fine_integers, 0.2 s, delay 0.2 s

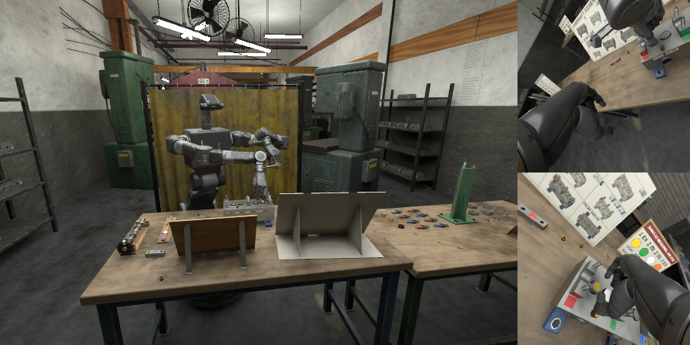R 582 59 118, -5 -9 -99, 91 -42 -1, 18, tips 17 24 107, 17 70 108, 6 44 71, -10 40 63, -22 39 57. L 402 271 227, 0 17 -99, -100 1 0, 25, tips 15 -19 125, 15 -74 126, 7 -44 74, -10 -40 66, -22 -39 60. Base. Camera 1598 -623 590, -81 53 -26, 55 84 -1
58183,5941,11813,26042,16557,-1447,1818,1671,2383,10678,1685,6981,10823,641,4420,7116,-951,4020,6278,-2160,3927,5717,40208,27116,22679,-21273,21374,1751,2511,1466,-1884,12452,1522,-7393,12560,667,-4398,7394,-982,-4048,6618,-2154,-3882,5951,0,0,0

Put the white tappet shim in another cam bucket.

58201,5918,12239,26045,16548,-1450,1788,1665,2388,10679,1682,6993,10819,641,4344,7429,-952,4004,6567,-2157,3911,5993,40214,27126,22673,-21272,21369,1745,2494,1475,-1877,12453,1522,-7389,12558,666,-4402,7407,-985,-4054,6624,-2133,-3879,5958,-4,7,0
